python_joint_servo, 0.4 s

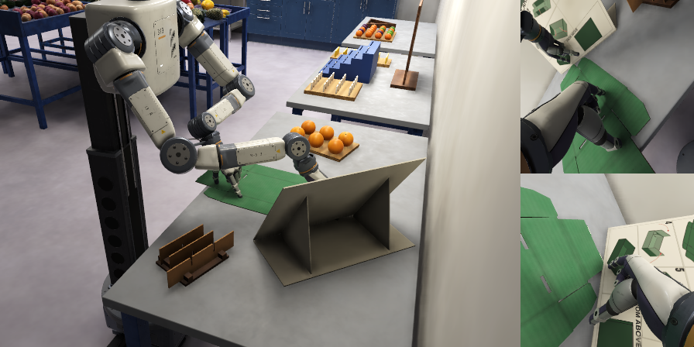R joints 38 16 -35 70 18 -65 6, 664 -182 892, -3 -22 -98, 95 29 -9, 72, tips 15 -12 123, 19 104 124, 6 44 75, -10 40 66, -22 39 60. L joints 42 9 -97 105 4 -84 70, 350 -94 863, 6 12 -99, -88 47 1, 68, tips 11 7 122, 17 -107 123, 6 -44 74, -10 -40 66, -22 -39 60. Torso joints 828. Base. Camera 700 -1262 1624, -17 85 -50, 97 22 4
right.servo_j([0.656, 0.285, -0.603, 1.226, 0.308, -1.143, 0.102])
right.gripper.move(0.072)
right.move_thumb(0.015, -0.012, 0.123)
right.move_index(0.019, 0.104, 0.124)
right.move_middle(0.006, 0.044, 0.075)
right.move_ring(-0.010, 0.040, 0.066)
right.move_little(-0.022, 0.039, 0.060)
left.servo_j([0.725, 0.165, -1.686, 1.831, 0.063, -1.470, 1.215])
left.gripper.move(0.068)
left.move_thumb(0.011, 0.007, 0.122)
left.move_index(0.017, -0.107, 0.123)
left.move_middle(0.006, -0.044, 0.074)
left.move_ring(-0.010, -0.040, 0.066)
left.move_little(-0.022, -0.039, 0.060)
torso.move(0.828)
base.move(0.000, 0.000, 0.000)

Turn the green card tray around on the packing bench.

right.servo_j([0.672, 0.276, -0.602, 1.181, 0.293, -1.138, 0.110])
right.gripper.move(0.078)
right.move_index(0.005, 0.115, 0.117)
right.move_middle(0.006, 0.044, 0.074)
right.move_ring(-0.010, 0.041, 0.067)
right.move_little(-0.021, 0.039, 0.060)
left.servo_j([0.708, 0.178, -1.710, 1.808, 0.023, -1.441, 1.239])
left.gripper.move(0.066)
left.move_thumb(0.019, 0.008, 0.123)
left.move_index(0.015, -0.107, 0.122)
left.move_ring(-0.011, -0.039, 0.067)
left.move_little(-0.021, -0.038, 0.060)
torso.move(0.827)
